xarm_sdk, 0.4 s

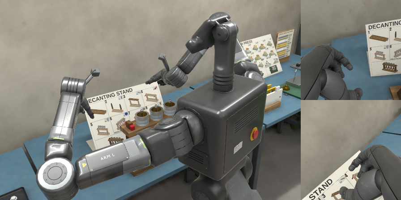R 489 -171 337, 83 26 -50, 31 -95 2, 22, tips 16 21 124, 15 73 125, 7 43 74, -10 40 66, -22 39 60. L 441 231 347, 0 -42 -91, -100 0 0, 26, tips 15 -18 124, 15 -75 126, 6 -43 74, -10 -41 66, -22 -39 59. Base. Camera -457 774 910, 63 -63 -45, -72 -69 -4
right.set_servo_cartesian([489.4, -170.9, 336.8, 178.2, -60.0, 19.7])
right.set_gripper_position(199)
right.move_thumb(15.5, 20.6, 124.3)
right.move_index(15.2, 72.9, 125.1)
right.move_middle(6.5, 43.2, 74.1)
right.move_ring(-10.3, 40.5, 66.4)
right.move_little(-21.6, 39.2, 59.6)
left.set_servo_cartesian([441.3, 230.9, 347.4, -180.0, -25.0, -90.2])
left.set_gripper_position(234)
left.move_thumb(15.3, -17.9, 124.2)
left.move_index(15.2, -75.3, 125.5)
left.move_middle(6.0, -43.4, 73.7)
left.move_ring(-9.7, -40.6, 65.8)
left.move_little(-21.5, -39.4, 59.4)
base.move(0.0, 0.0, 0.0)

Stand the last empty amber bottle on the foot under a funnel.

right.set_servo_cartesian([488.3, -171.3, 337.3, 178.0, -60.2, 19.8])
right.set_gripper_position(198)
right.move_thumb(15.4, 20.7, 124.3)
right.move_index(15.3, 73.4, 124.9)
right.move_middle(6.5, 43.1, 73.8)
right.move_ring(-10.4, 40.6, 65.6)
right.move_little(-20.7, 39.1, 59.1)
left.set_servo_cartesian([440.3, 230.4, 348.0, -179.9, -25.0, -90.3])
left.set_gripper_position(231)
left.move_thumb(15.2, -18.0, 124.2)
left.move_index(15.8, -75.2, 125.5)
left.move_middle(5.8, -43.7, 73.5)
left.move_ring(-9.7, -40.6, 65.4)
left.move_little(-21.3, -39.5, 59.3)
base.move(36.5, -42.7, 2.3)
